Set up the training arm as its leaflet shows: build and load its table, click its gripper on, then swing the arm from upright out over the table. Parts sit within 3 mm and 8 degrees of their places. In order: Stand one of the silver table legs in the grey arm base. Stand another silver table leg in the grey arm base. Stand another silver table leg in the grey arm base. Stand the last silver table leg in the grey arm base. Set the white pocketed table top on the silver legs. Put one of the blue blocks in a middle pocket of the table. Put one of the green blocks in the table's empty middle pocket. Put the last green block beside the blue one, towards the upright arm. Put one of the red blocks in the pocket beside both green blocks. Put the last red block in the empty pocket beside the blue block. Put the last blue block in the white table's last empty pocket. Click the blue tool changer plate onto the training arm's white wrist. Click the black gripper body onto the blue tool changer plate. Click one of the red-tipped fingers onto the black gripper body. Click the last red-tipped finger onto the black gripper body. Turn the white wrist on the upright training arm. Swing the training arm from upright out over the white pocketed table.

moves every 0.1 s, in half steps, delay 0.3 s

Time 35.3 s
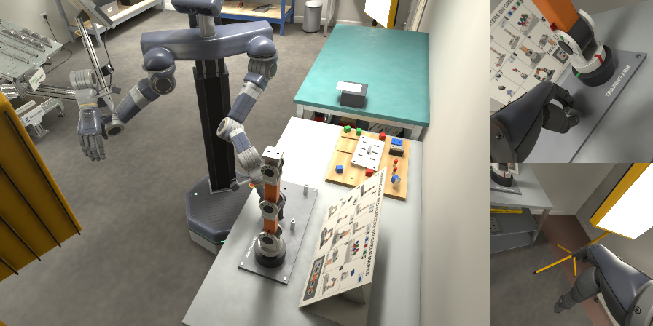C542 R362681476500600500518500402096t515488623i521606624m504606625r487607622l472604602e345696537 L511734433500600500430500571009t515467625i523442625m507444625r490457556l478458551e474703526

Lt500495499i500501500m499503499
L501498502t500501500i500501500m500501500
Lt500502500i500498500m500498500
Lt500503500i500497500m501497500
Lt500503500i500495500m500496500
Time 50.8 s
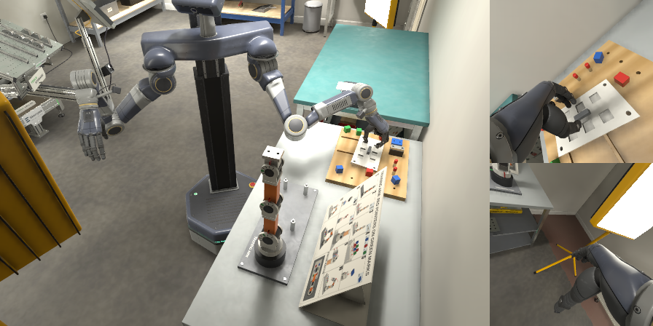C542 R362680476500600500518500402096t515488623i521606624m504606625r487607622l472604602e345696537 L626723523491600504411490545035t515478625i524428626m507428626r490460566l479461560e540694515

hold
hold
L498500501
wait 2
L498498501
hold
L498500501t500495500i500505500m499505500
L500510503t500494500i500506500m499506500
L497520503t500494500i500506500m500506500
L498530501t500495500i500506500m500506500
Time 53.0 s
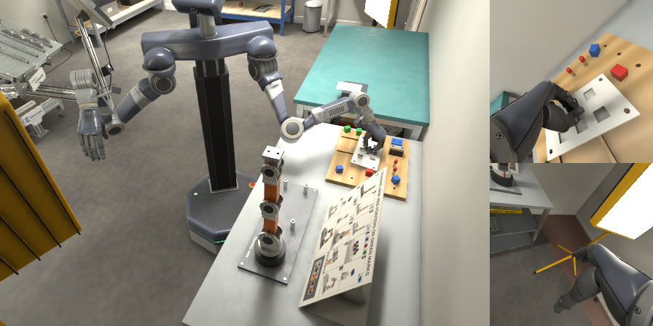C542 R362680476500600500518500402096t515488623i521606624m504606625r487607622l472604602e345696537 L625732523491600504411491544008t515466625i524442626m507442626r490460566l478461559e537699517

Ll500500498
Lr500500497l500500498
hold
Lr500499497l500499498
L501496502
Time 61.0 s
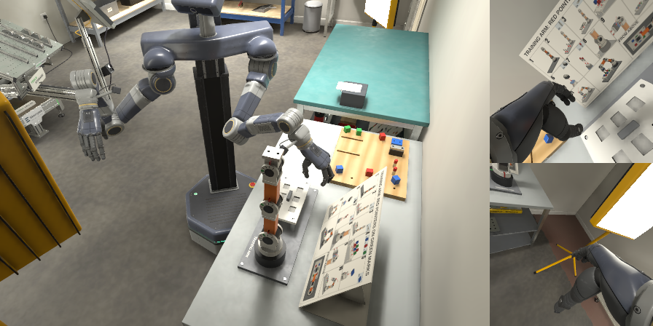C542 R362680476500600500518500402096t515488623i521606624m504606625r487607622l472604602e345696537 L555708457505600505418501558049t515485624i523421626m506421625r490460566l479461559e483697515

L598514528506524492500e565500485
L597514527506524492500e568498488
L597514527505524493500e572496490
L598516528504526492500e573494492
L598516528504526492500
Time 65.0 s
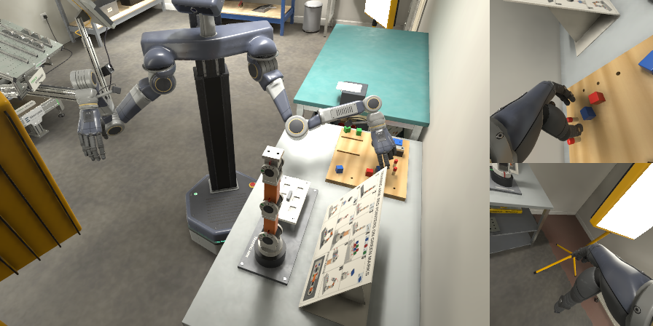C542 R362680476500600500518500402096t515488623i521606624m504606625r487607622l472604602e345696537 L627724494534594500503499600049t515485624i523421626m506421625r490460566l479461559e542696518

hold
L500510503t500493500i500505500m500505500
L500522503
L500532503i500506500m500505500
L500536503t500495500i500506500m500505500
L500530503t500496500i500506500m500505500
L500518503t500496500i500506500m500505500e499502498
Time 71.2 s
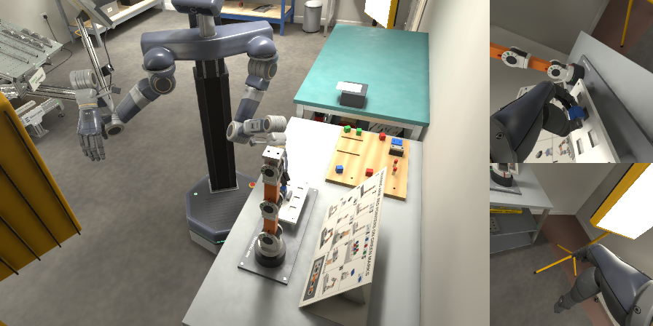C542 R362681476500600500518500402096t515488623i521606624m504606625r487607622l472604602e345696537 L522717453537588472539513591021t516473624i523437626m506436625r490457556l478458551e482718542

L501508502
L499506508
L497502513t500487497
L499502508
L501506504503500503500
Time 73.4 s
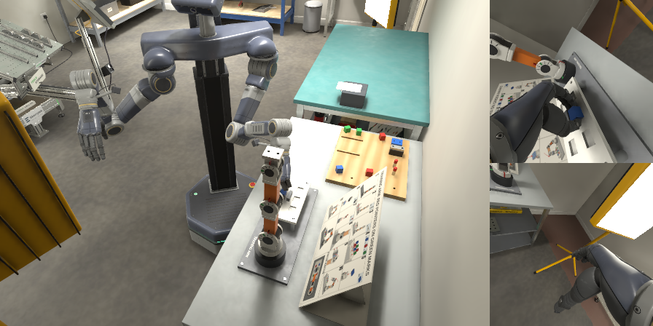C542 R362681476500600500518500402096t515488623i521606624m504606625r487607622l472604602e345696537 L523722453530595488538500592027t515476625i523435626m506434625r490457556l478458551e482713533

L503478503t500498500r500501503l501502505
L504460505t500498500i500502499r500499505l500500503e493478475
L510438512500494500500l500500503e489468465
L520426525500486500500l500500502e491466464
L535436546500476500500r500500502
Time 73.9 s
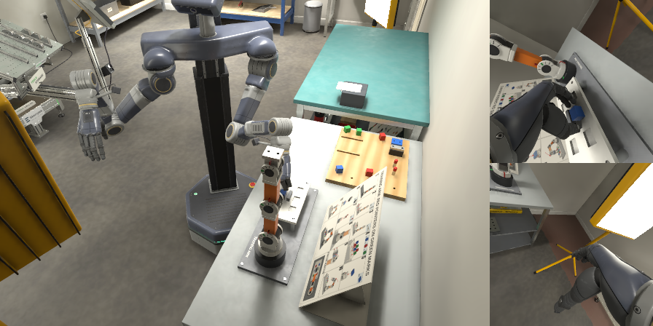C542 R362681476500600500518500402096t515488623i521606624m504606625r487607622l472604602e345696537 L523720453530595488538500592036t515479624i523428626m506428625r490459560l478460555e482712532

L548456562500466500500
L554472567500462500500r500501501l501500501
L556484568501462502500r500501501
L554490567503462500500
L554492567502462499500l500501501e504502502
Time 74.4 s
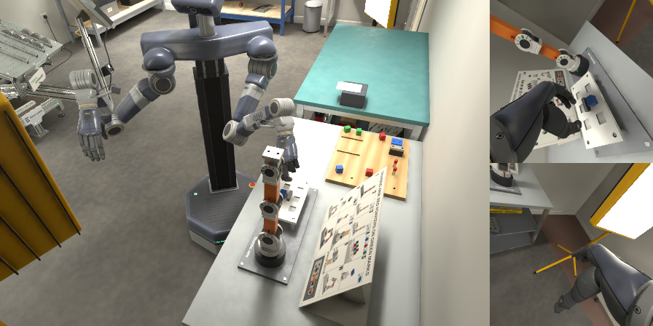C542 R362681476500600500518500402096t515488623i521606624m504606625r487607622l472604602e345696537 L530704462532595492522501598035t515478625i523428625m506429625r490459565l478460558e480706525

L554492567502462499500
L553492568500462500500
L556492568500462500500
L556492568502462499500
L554492567502462499500
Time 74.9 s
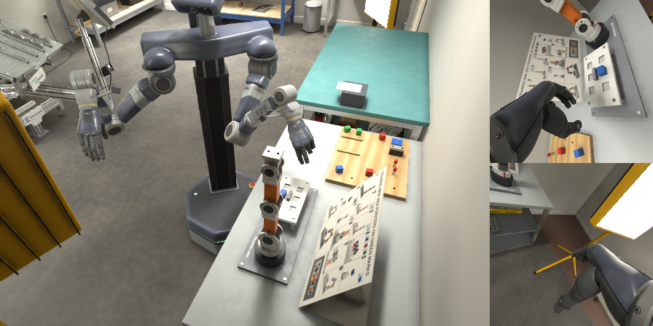C542 R362681476500600500518500402096t515488623i521606624m504606625r487607622l472604602e345696537 L546701482532595506482500598035t515478625i523428625m506429625r490460566l479461560e483708525

L554492567502464499500
L554494567502464499500e520492481
L556498568500462500500e522492482
L557506567500462500500e525500490
L557514567502462499500e527506496
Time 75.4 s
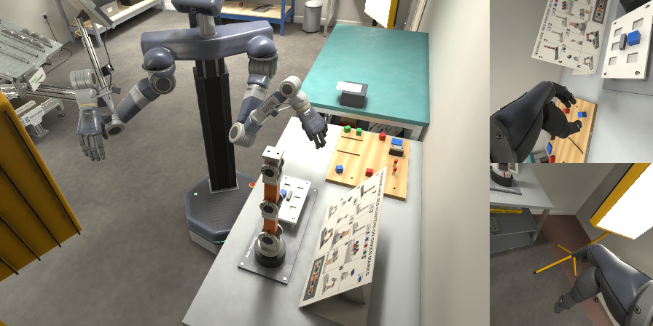C542 R362681476500600500518500402096t515488623i521606624m504606625r487607622l472604602e345696537 L560698501528594517449500586035t515478625i523428625m506429625r490460566l478461560e488707521

L556518568502462499500
L556520568502462499500
L554524567500462500500
L556526568500464500500
L556526568502464499500
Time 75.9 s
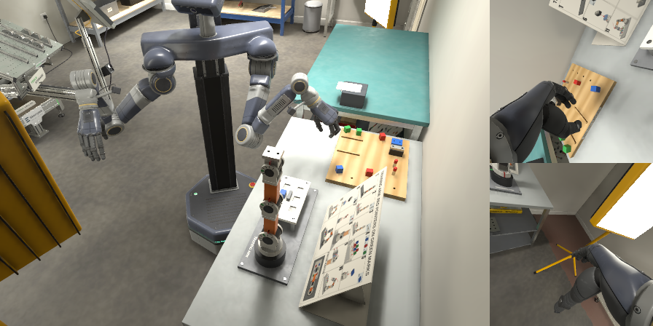C542 R362681476500600500518500402096t515488623i521606624m504606625r487607622l472604602e345696537 L575701519520594526422500562035t515478625i523428625m506429625r490460566l478461560e496708519

L556528568502462499500
L556528568502462499500
L556526568502462499500e537496495
L556526568502462499500e541494493
L556528568499464498500e546494496
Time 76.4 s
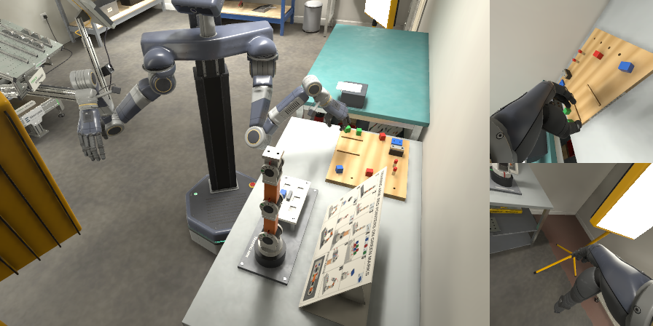C542 R362680476500600500518500402096t515488623i521606624m504606625r487607622l472604602e345696537 L588708536511594532406499534035t515478625i523428625m506429625r490460566l478461560e504709520

L556530568499464498500
L554530567502464499500
L552530563502466499500
L546528556502470499500
L530528537502480499500
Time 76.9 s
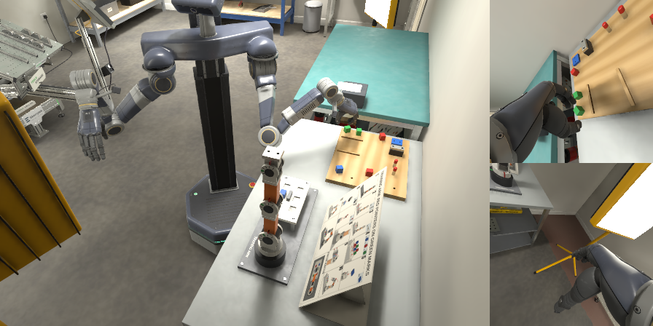C542 R362680476500600500518500402096t515488623i521606624m504606625r487607622l472604602e345696537 L604717556498594534400499496035t515478625i523428625m506429625r490460566l478461560e520708519

L515526521500490500500
L505516509499496498500
hold
hold
hold
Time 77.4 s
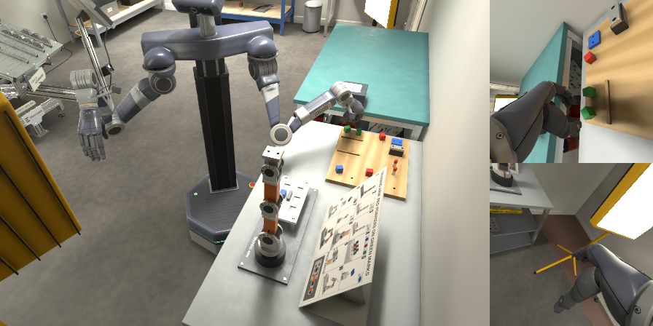C542 R362680476500600500518500402096t515488623i521606624m504606625r487607622l472604602e345696537 L612724567491594534403499476035t515478625i523428625m506429625r490460566l478461560e527707520

hold
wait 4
L500512500
L499526498500498500500
L500534500
L500536503
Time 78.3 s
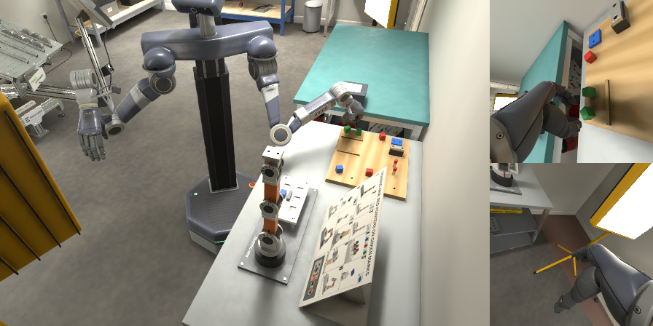C542 R362680476500600500518500402096t515488623i521606624m504606625r487607622l472604602e345696537 L612724567492594533403500476035t515478625i523428625m506429625r490460566l478461560e526708521

L500530503
L501520502
L500510503
hold
hold
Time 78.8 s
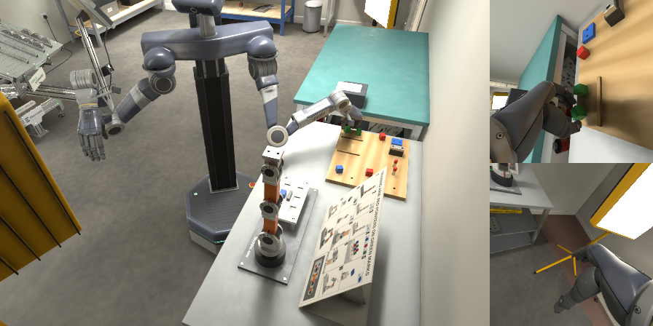C542 R362680476500600500518500402096t515488623i521606624m504606625r487607622l472604602e345696537 L612732566491594533403500475035t515478625i523428625m506429625r490460566l478461560e522711524

hold
Lt500495500i500504500m500505500
hold
Lt500495500i500504500m500505500
Lt500495500i500504500m500505500
Lt500495500i500504500m500505500
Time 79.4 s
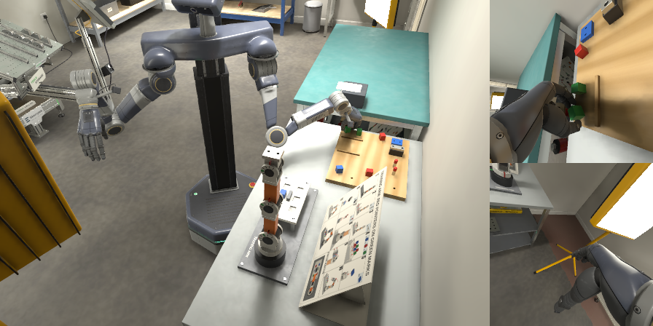C542 R362680476500600500518500402096t515488623i521606624m504606625r487607622l472604602e345696537 L612734566491594533403500475030t515476625i523430625m506431625r490460566l478461560e522712524

Lt499500500i500504500m500500499
Lt500497499i500501500m500502499
Lt500492498i500501499m500504498r500500499l500500499
Lt501487497i500503499m500506498r500500497l501500497
Lt501487497i499505499m500507498
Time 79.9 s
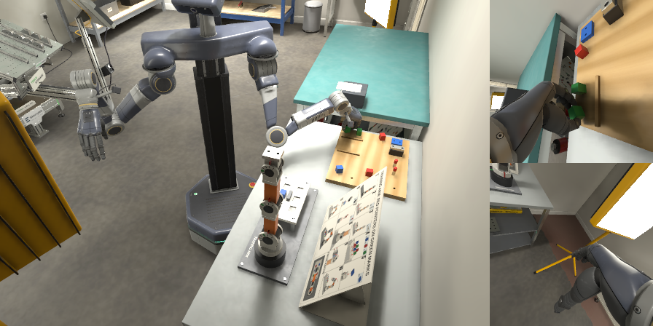C542 R362680476500600500518500402096t515488623i521606624m504606625r487607622l472604602e345696537 L612734566491594533403500475024t515474625i524435625m506435625r490460566l478461560e522712524

Li499505499r500500497l501499497
Lr500500497l501499497
hold
Lr500500497l500500498
Lr500500497l500500498
L500490500e504490489
L500474500r500499498l500499498
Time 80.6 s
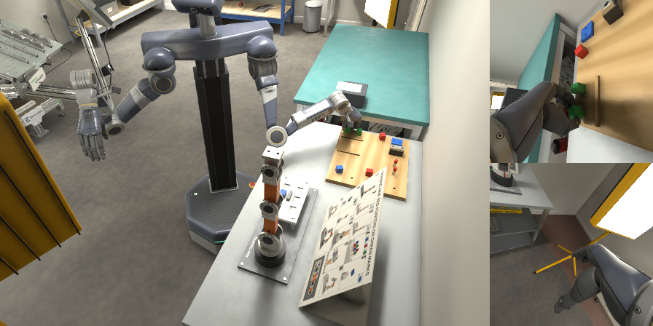C542 R362680476500600500518500402096t515488623i521606624m504606625r487607622l472604602e345696537 L612734566491594533403500475022t515472625i523435625m507435626r490460561l479460555e522712524

L492458491500508500500
L477448469500518500500
L465450451499528498500r499499499l500499499
L458458439497534497500
L454466434497536500500
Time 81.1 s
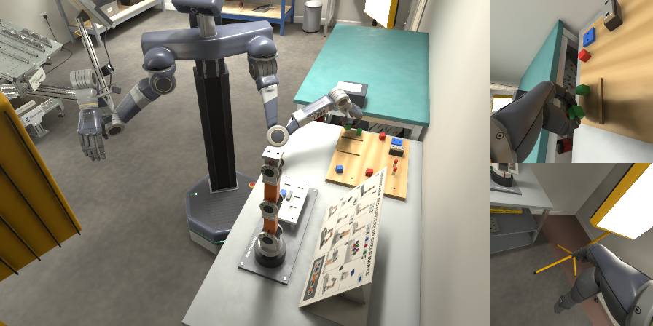C542 R362680476500600500518500402096t515488623i521606624m504606625r487607622l472604602e345696537 L610726563494594534402500481022t515472625i523435625m507435626r491459558l479459552e522710521

L454472434497536500500r500499499
L454476434497536500500
L454478434497536500500e455504505
L454478434497536500500e460500504
L455478436497536500500e464500506
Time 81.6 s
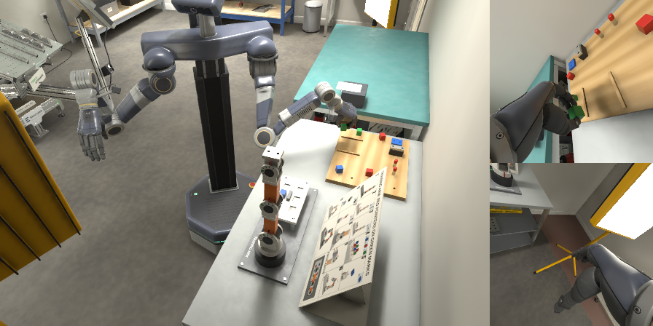C542 R362680476500600500518500402096t515488623i521606624m504606625r487607622l472604602e345696537 L598716545507595532401502515022t515472625i523435625m507435626r490458556l478458551e509712522

L455478436497538500500e468500505
L455478436496538501500
L455478436496536501500
L457476435496536501500
L455480436496536501500
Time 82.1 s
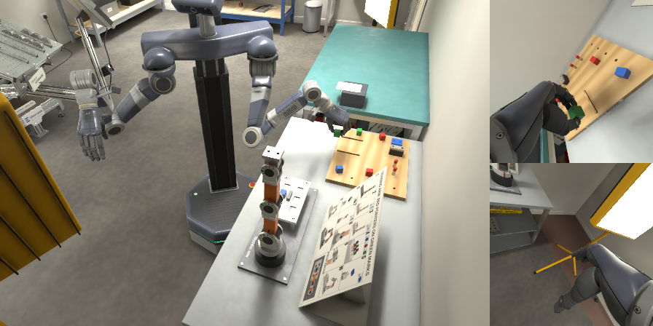C542 R362681476500600500518500402096t515488623i521606624m504606625r487607622l472604602e345696537 L587711528517595526411504545022t515472625i523435625m507435626r490458556l478458551e500712524

L457484437496536501500
L457490437496538501500
L455496436496538501500e477496503
L457500435496536501500
L458504436496536501500
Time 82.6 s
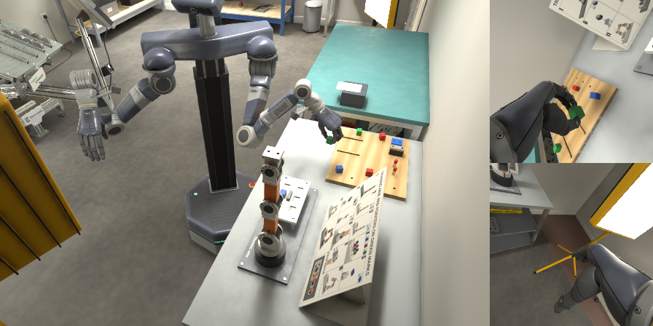C542 R362681476500600500518500402096t515488623i521606624m504606625r487607622l472604602e345696537 L575706510525596516431506572022t515472625i523435625m507435626r490458556l478458551e494711524

L457508437498536501500
L457510437497536503500
L458510436497536503500
L458510436496538501500
L458512436496538501500e490496500
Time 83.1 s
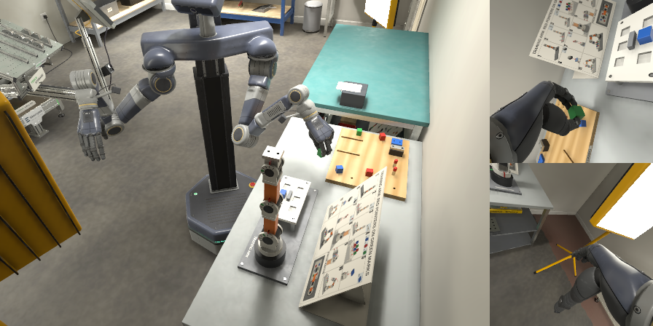C542 R362681476500600500518500402096t515488623i521606624m504606625r487607622l472604602e345696537 L563706491528596504460507592022t515472625i523435625m507435626r490458556l478458551e489712526

L458512436497536503500
L457510435495536504500
L458510436497536503500
L459512438497536503500
L458512436497538503500
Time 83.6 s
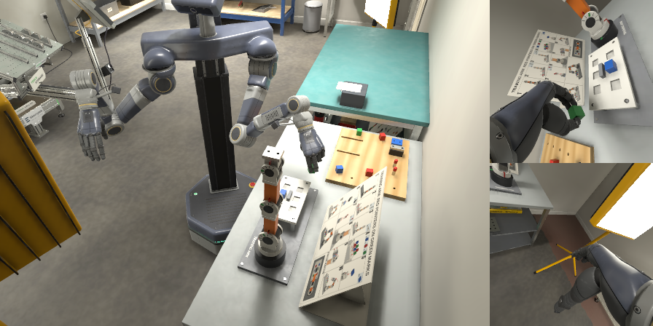C542 R362680476500600500518500402096t515488623i521606624m504606625r487607622l472604602e345696537 L550710472525596492494509599022t515472625i523435625m507435626r490458556l478458551e487711527

L459512438497536503500
L464514444497532503500
L472518456497526503500e503488487
L484522474497516503500
L491518489498508501500
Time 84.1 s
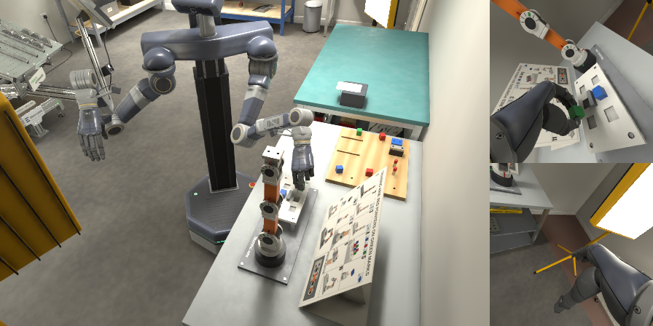C542 R362681476500600500518500402096t515488623i521606624m504606625r487607622l472604602e345696537 L537714452519597482531511595022t515472625i523435625m507435626r490458556l478458551e489708522

L499508498
L501502502
hold
hold
hold
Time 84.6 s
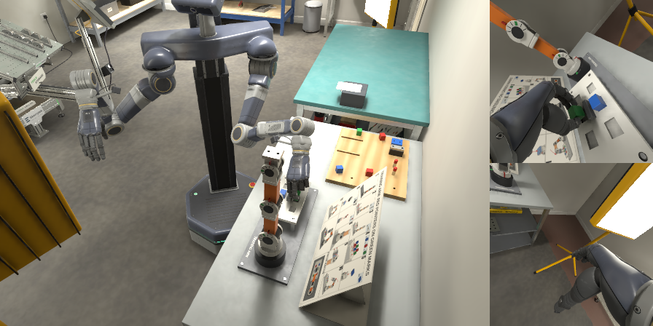C542 R362681476500600500518500402096t515488623i521606624m504606625r487607622l472604602e345696537 L535718448516597480538512592022t515472625i523435625m507435626r490458556l478458551e489708522

L502502506496502501500
L504506507494506502500
L502508506
L503510503
L505506503
L509502505
